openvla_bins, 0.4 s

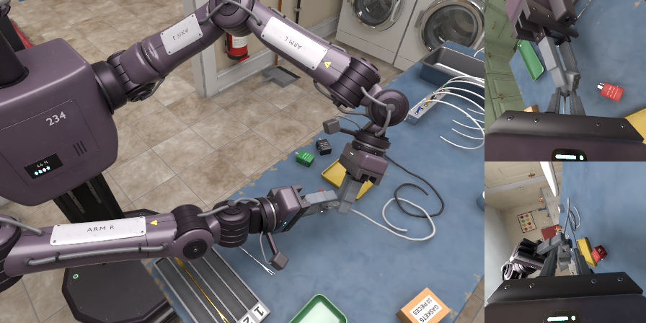R 169 81 646, 91 -14 38, -24 57 78, 32. L 203 89 646, -31 91 26, 1 -27 96, 16. Camera 642, -2 -67 -75

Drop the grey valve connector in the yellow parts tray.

127 129 128 128 128 128 112 128 128 129 128 128 128 0
